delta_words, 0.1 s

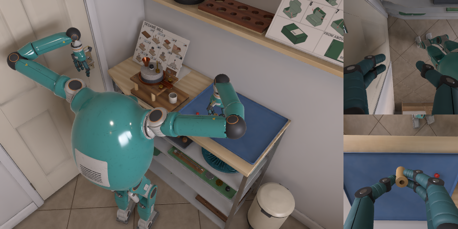R 234 1040 975, 0 100 0, -79 0 62, 13, tips 0 -16 145, 12 13 146, -12 14 146. L -509 956 1250, 0 100 -1, 70 0 -71, 59, tips 0 39 145, 12 -37 146, -12 -38 146. Base. Camera 1198, 0 73 69, 100 0 0

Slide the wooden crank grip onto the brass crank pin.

R left 40 up 26 away 43 ccw 5 close 12t500512495i500491496m500490496 L right 0 tipaway 0 open 1t500500500i500499500m500500500 B500500500
